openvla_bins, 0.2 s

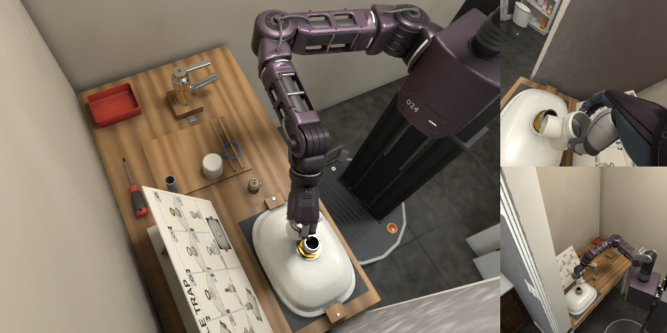R 117 116 820, -7 44 89, 4 90 -44, 42, tips 12 12 104, 20 66 105, 5 66 105, -8 35 47, -18 35 43. Camera 1021, 6 -44 -90

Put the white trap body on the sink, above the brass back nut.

147 143 127 130 119 107 86 129 129 128 128 128 128 128 128 128 128 128 128 128 128 128
